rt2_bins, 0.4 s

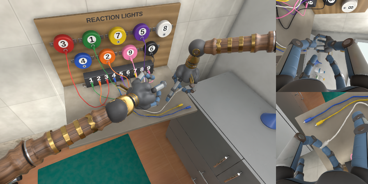R 682 -300 87, -2 5 -100, 93 38 0, 7, tips 0 -13 162, 122 0 175, 0 14 161, -120 0 175. L 636 -93 237, 51 -79 -34, 72 18 67, 55, tips 0 37 179, 37 0 179, 0 -37 179, -37 0 179. Base. Camera 169 184 821, 60 -24 -77, -34 -94 4

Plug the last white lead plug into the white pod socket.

0 148 179 172 148 136 156 255 128 128 128 125 128 130 128 128 128 131 128 130 128 128 128 128 128 128 184 128 128 128 128 128 128 128 128 128 128 128 128 128 128 128
